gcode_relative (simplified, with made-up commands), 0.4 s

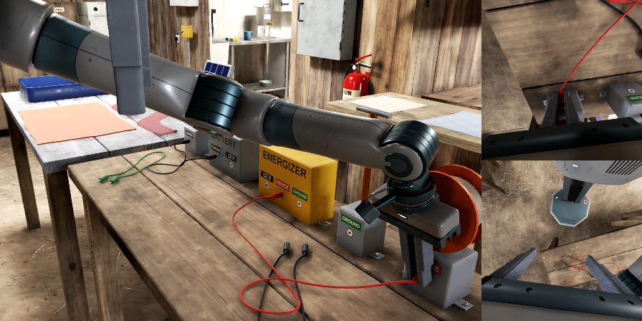R 355 -69 417, 0 0 -100, 0 100 0, 128. L 797 44 55, 29 14 -95, -42 91 1, 11. Base. Camera 398 -544 505, 14 93 -35, 99 -15 0

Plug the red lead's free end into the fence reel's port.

T1 G91 G1 X0.6 Y0.7 Z-0.1
T2 G91 G1 X-2.7 Y-1.6 Z-0.7 A0.2 B0.1 C0.1 S22.7
M100 (base) 0.6 0.1 0.0
